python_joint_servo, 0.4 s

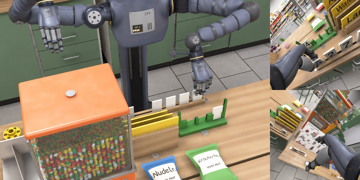R joints 23 100 29 113 105 -99 28, 355 -407 1268, 0 0 -100, 100 0 0, 96, tips 15 -12 123, 21 106 124, 4 106 125, -13 107 122, -28 104 102. L joints 97 46 -102 127 49 -79 90, 495 141 970, 4 0 -100, -100 -4 -4, 3, tips 15 -35 125, 24 -54 126, 6 -53 126, -10 -40 66, -21 -39 59. Torso joints 683. Base. Camera 1567 -397 2041, -73 17 -67, 27 96 -4
right.servo_j([0.396, 1.749, 0.500, 1.974, 1.829, -1.725, 0.490])
right.gripper.move(0.096)
right.move_thumb(0.015, -0.012, 0.123)
right.move_index(0.021, 0.106, 0.124)
right.move_middle(0.004, 0.106, 0.125)
right.move_ring(-0.013, 0.107, 0.122)
right.move_little(-0.028, 0.104, 0.102)
left.servo_j([1.684, 0.810, -1.783, 2.220, 0.856, -1.374, 1.569])
left.gripper.move(0.003)
left.move_thumb(0.015, -0.035, 0.125)
left.move_index(0.024, -0.054, 0.126)
left.move_middle(0.006, -0.053, 0.126)
left.move_ring(-0.010, -0.040, 0.066)
left.move_little(-0.021, -0.039, 0.059)
torso.move(0.683)
base.move(0.000, 0.000, 0.000)

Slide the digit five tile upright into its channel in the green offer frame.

left.servo_j([1.720, 0.814, -1.748, 2.222, 0.915, -1.397, 1.542])
left.gripper.move(0.000)
left.move_thumb(0.016, -0.048, 0.120)
left.move_index(0.022, -0.048, 0.123)
left.move_middle(0.005, -0.045, 0.122)
left.move_ring(-0.010, -0.040, 0.061)
left.move_little(-0.020, -0.039, 0.055)
